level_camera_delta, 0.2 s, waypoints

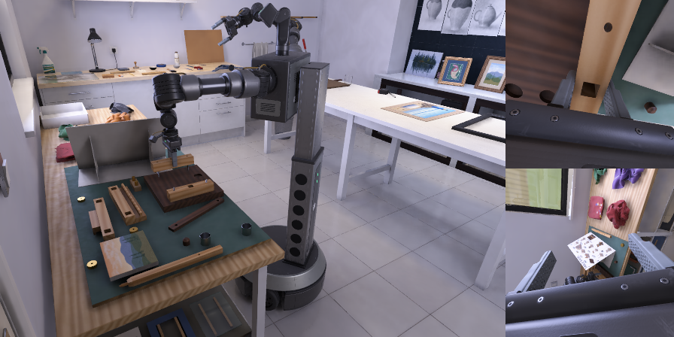R -207 145 2082, -80 50 -33, 25 78 57, 110. L -356 637 1384, 0 100 0, -52 0 86, 40. Base. Camera 736, 1 43 90, 100 -1 0

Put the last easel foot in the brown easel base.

R500500500 L500516500500500500490 B500500500
